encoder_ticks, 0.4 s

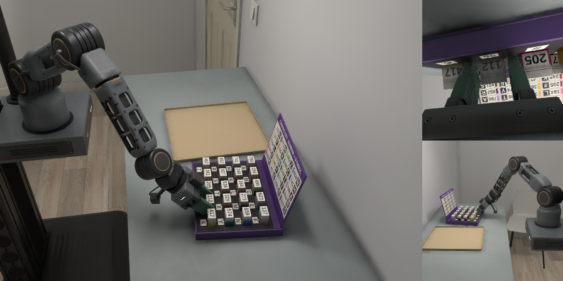R joints 50 52 90 83 29 -117, 513 -398 53, 68 -7 -73, 10 99 1, 42. Torso joints 525. Base. Camera 383 -1138 804, 15 79 -59, 98 -18 2
2616,2641,3073,2993,2376,718,42,525,0,0,2048

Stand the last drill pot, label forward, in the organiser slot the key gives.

2620,2627,3088,2994,2379,713,49,525,0,0,2048
